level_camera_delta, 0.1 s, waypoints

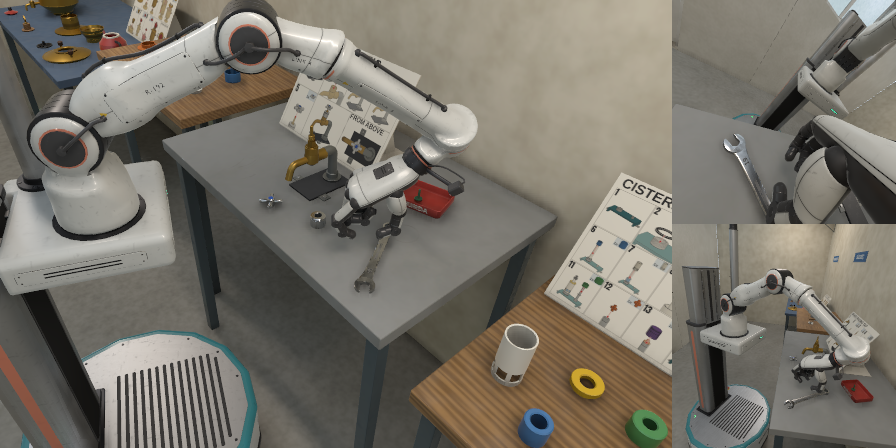R 88 685 819, -9 100 4, -98 -8 -17, 24, tips 24 35 155, 24 99 156, 9 62 105, -14 57 94, -30 55 84. Base. Camera 1570, 2 62 78, 100 -4 0

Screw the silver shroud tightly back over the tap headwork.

R487495509501468499499t500500500i500500500m500500500r500500499l500500500 B500500500
